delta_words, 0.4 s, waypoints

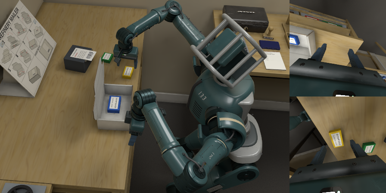R -52 1117 1298, 4 98 21, -98 0 19, 77. L -14 1044 807, -20 98 2, -5 1 -100, 70. Base. Camera 2050, 2 72 70, 100 -3 0

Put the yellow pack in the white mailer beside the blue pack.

R right 3 down 54 away 13 tipaway 0 L left 1 away 1 B500499500
